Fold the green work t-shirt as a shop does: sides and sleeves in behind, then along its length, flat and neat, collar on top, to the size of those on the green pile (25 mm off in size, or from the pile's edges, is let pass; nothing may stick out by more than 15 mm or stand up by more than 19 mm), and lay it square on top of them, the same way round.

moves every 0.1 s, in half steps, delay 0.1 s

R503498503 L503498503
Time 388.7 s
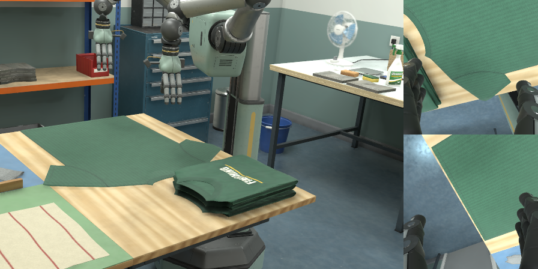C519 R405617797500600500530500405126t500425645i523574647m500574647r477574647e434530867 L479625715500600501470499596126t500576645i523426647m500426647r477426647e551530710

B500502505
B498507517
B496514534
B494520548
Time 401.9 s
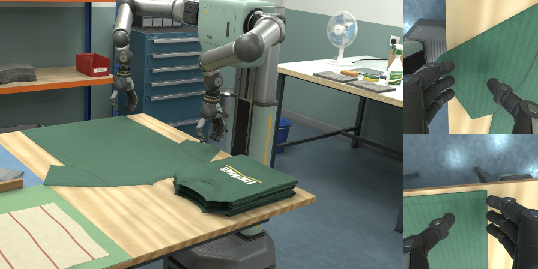C519 R424674828500600500578500562044t500468645i523530646m500530646r477530646e419565892 L520674748500600500422500438046t500532645i523469647m500469647r477469647e545572685

R503518494 L501520501501500499500
R503518494501500499500 L501520501
R503518494503500497500 L503520500501500499500
R503516494 L504518501
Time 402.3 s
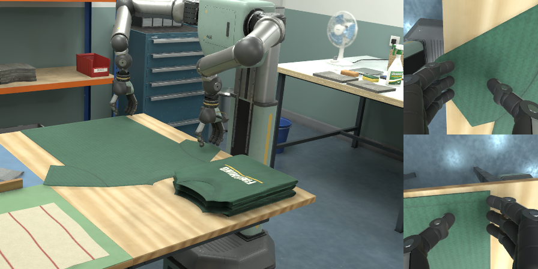C519 R424678827502600501578498562044t500468645i523530646m500530646r477530646e418567889 L520678748501600501422502438046t500532645i523469647m500469647r477469647e545575685

R503514494 L503514500501500499500
hold
hold
R501498501
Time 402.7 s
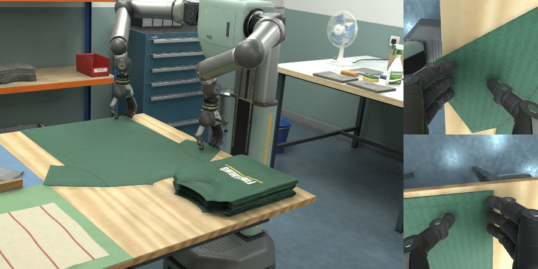C519 R424681826502600502578497562044t500468645i523530646m500530646r477530646e417568886 L520681748502600502422503438046t500532645i523469647m500469647r477469647e546577686

hold
L501500501
R503500500 L501502501
R503504500 L503504500
R503504500 L503504500
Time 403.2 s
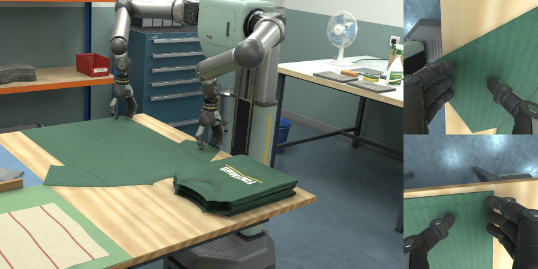C519 R424681826502600502578497562044t500468645i523530646m500530646r477530646e417568886 L520681748502600502422503438046t500532645i523469647m500469647r477469647e546578686

R501504501 L503504500
R501504501 L503504500
R503504500
hold
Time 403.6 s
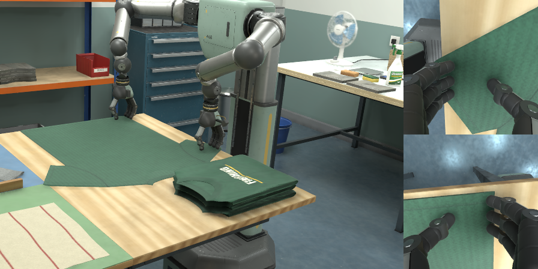C519 R424682826502600502578497562044t500469645i523530646m500530646r477530646e417569886 L520682748502600502422503438046t500532645i523469647m500469647r477469647e546578686

hold
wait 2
R503504503t500499501 L503504500500500500500
R503504503499500501500 L503504500497500503500
L504504501496500504500t500501500
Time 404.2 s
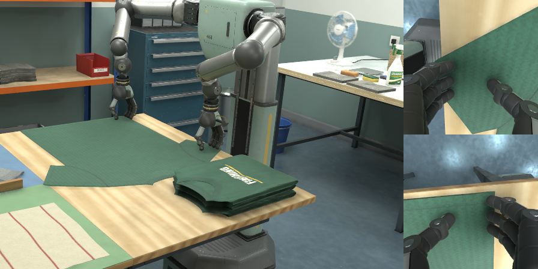C519 R424682826502600501578498562044t500469645i523530646m500530646r477530646e417569886 L520682748501600501422502438045t500532645i523469647m500469647r477469647e546578686

R504504501497500503500 L503504500496498504500
hold
L501504499499500501500
Ri500501501 Li500499500
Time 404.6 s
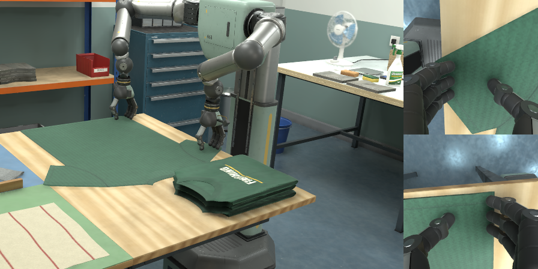C519 R424682826500600500578500562044t500468645i523529646m500529646r477529646e417569887 L520682748499600499422499437046t500533645i523470646m500470646r477470646e545579686

Lm500499500
Rr500501501
Rm500501501 Lr500499500
Rt500501500i500500501m500500501r500500501 Lt500499500r500500501
R500504500t500505500i500496500m500496500r500496500 L499504499t500496500i500504500m500504500r500504500
R499504499500500500500i500495500m500495500r500495500 L497504497t500495500
R496504496t500505500i500495500m500495500r500495500 L494504494500500500500t500495500i500504500r500505500
R496502496t500506500i500495500m500495500r500495500 L493502493t500495500i500504500m500504500
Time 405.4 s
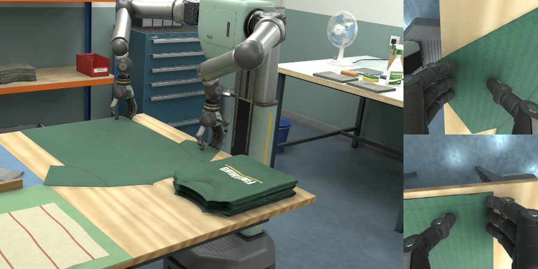C519 R424682826500600500578500562039t500471645i523528647m500527647r477528647e417569887 L520682748499600500422499437042t500531645i523472646m500471646r477471646e546579686

R496504496500500500500t500505500i500495500m500495500r500495500 L494502494500500500500t500495500i500504500m500504500r500504500
R496504496t500505500i500495500m500495500r500495500 L496504496t500495500i500504500r500504500
R497502497t500505500i500495500m500495500r500495500 L496504496t500495500i500504500m500504500r500504500
R497502497t500505500i500495500m500495500r500495500 L496502496t500496500i500504500r500504500
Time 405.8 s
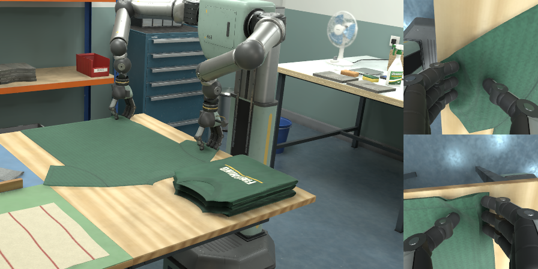C519 R423682825501600500578499562029t500476645i523522646m500522647r477523647e417569886 L519682747500600500422500437033t500525645i523476646m500475646r477475646e546578686

R496504496t500505500i500496500m500495500r500495500 L496504496t500496500i500504500m500504500r500504500
R496504496t500505500i500496500m500495500r500495500 L496504496t500496500i500504500r500504500
R497504497t500505500i500496500m500495500r500495500 L496502496t500496501i500504501m500503501r500504501
R497502497t500505500i500496500m500495500r500495500 L494504494t500496501i500504501m500503501r500504501
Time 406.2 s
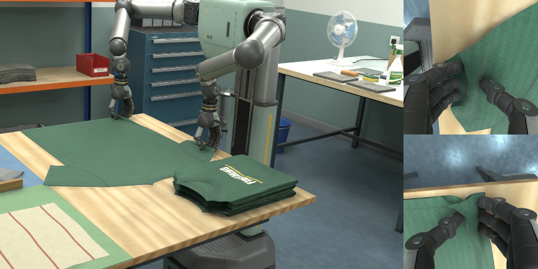C519 R422682824501600500578499562018t500481645i523517646m500517646r477517646e416569885 L518682746500600500422500437024t500521644i523480646m500479646r477479646e546578686

R497504497t500505500i500496500m500495500r500495500 L494504494t500496500i500504500m500504500r500504500
R496504496t500505500i500496500m500495500r500495500 L494504494t500495500i500505500m500505500r500505500
R496504496t500505500i500496500m500495500r500496500 L496504496t500495500i500505500m500505500r500505500
R496504496t500505500i500496500m500495500r500495500 L496504496i500505500m500504500
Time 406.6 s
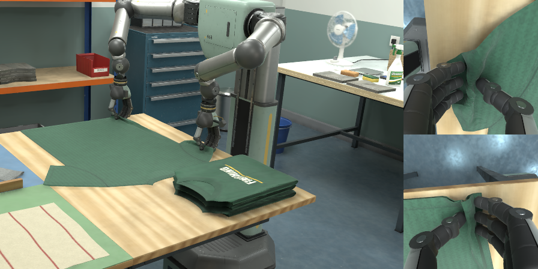C519 R421682823501600500578499562009t500485645i523513646m500512646r477512646e416569884 L517682745500600500422500437016t500516645i523484647m500483646r477483646e546578685

Rt500505500i500496500m500495500r500495500 Lt500496500i500505500m500504500r500504500
Rt500505500i500496500m500495500r500495500 L499504499t500496500i500505500m500504500r500505500
R500502500t500506500i500496500m500499500r500495500 Lt500496500i500505500m500504500
Rt500501500i500496501r500495500 Lt500496500i500505500m500504500r500504500
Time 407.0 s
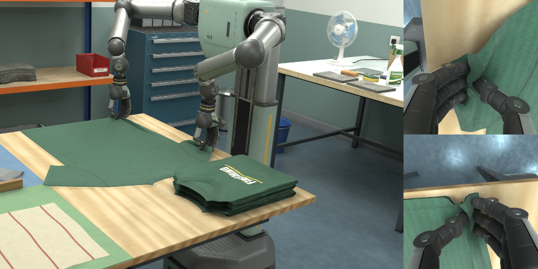C519 R420682823501600500578499562003t500489645i523509646m500510647r477508647e416569884 L516682745500600500422500437007t500512645i523490647m500487646r477488646e546577685

Ri500495500r500494500 L501502499t500496500i500505500m500504500r500504500
Rt500500499i500495500m500499499r500494499 Lt500495500i500505500m500504500r500504500
Ri500494499 Lt500495500i500505500m500505500r500504500
Rt500512495i500495498m500494498r500494497 Lt500499500i500505500r500505500
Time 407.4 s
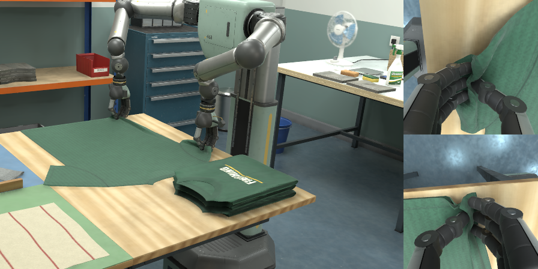C519 R420682823501600500578499562003t500489646i523505647m500510647r477504647e416569884 L516682744499600500422500437002t500509645i523495647m500490647r477493646e547577685

R500504500t500523488i500490495m500488495r500489494 Lt500500499m500502499r500505500
Rt500532480i500486492m500482492r500484491 Lr500505500
Rt500531480i500487492 Lt500489495i500505497m500507497r500504498
Lt500478489i500510495m500513495r500509495
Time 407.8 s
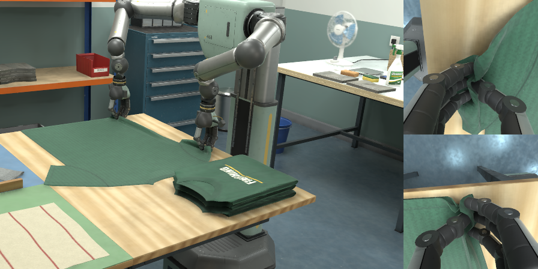C519 R420682823501600500578500562001t500492645i523499645m500511647r477498644e416569884 L516682744499600500422500437002t500510645i523499647m500490647r477497647e547577685

Ri500492495 Lt500468480i500515491m500519491r500513491
Rm500479491r500494496 Lt500469480r500512493
Ri500498499 L503504500i500508495
Ri500499500
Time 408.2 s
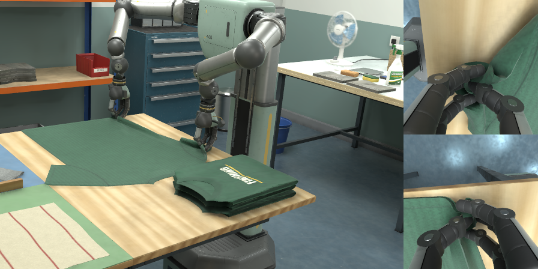C519 R420682823501600500578500562000t500495644i523490639m500513647r477493642e416569884 L516682744499600500422499437000t500504644i523511640m500487647r477505642e547577685

Lt500474482i500501500r500504498
Lt500475482
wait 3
R503502503 L504502501
R503500503 L504496501
R501496501 L501488501
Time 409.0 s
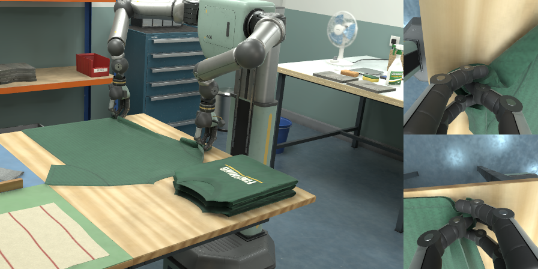C519 R420682823501600500578499563000t500495644i523490639m500513647r477493642e416569884 L516681744500600500422500437000t500501642i523513639m500485648r477507641e547577685

R501494501 L500480500t500478485
R500490500t500526482r500494497 L497472497t500481487m500526489
R500486500 L496466496t500483488
R499484499t500523484m500475490 L493460493
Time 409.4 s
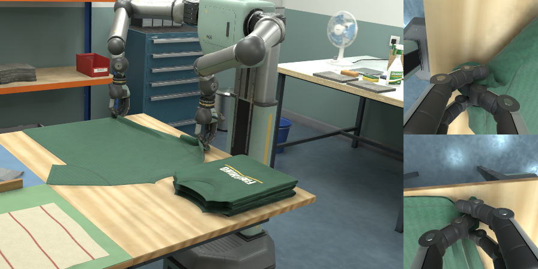C519 R420680822501600500578499562000t500499642i523490639m500516648r477493642e416569884 L515677744499600500422499437000t500495639i523513639m500483649r477507641e547575685

R496482499 L489456489
R496482496 L483456486
R496482496r500493496 L479456482i500501499
R494484494 L476458479r500504497
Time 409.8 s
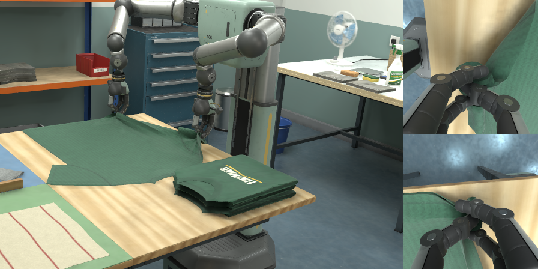C519 R419677822501600500578500562000t500502641i523489639m500517649r477493642e416567885 L512667741499600500422499437000t500495639i523513639m500483649r477507641e547568684

R493482493 L470458476t500483488m500528488e504460499
R492484491 L468462473i500501500r500504498e497448503
R489484491i500499500 L463464469e494448506
R489486491 L461468469e494464506
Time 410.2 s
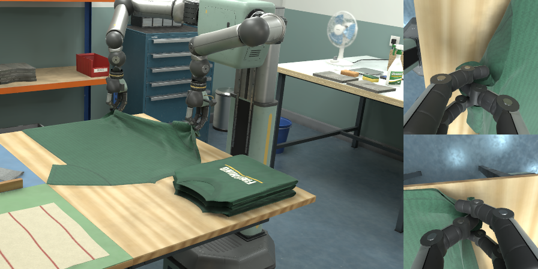C519 R417673820501600500578500562000t500502640i523489639m500517649r477492642e416566884 L505659735500600500422500438000t500495639i523514639m500483649r477508640e548559684

R489488491m500473488 L458472466r500504498
R489492491 L459478464
R489492489 L458480463i500501500
R487492487 L455484460500500500500t500483488m500529488r500504498
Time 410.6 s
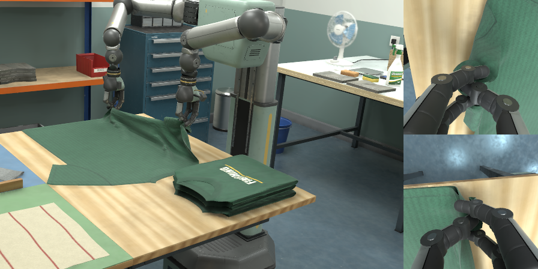C519 R414671818501600500578499562000t500502640i523489639m500517649r477492641e416564883 L495653728500600500422500437000t500495639i523514639m500483649r477508641e547553685

R486492489 L452488460
R487496490 L455494463r500505498
R487498490 L455498460t500482487m500530488
R489500489 L455504460e476496510
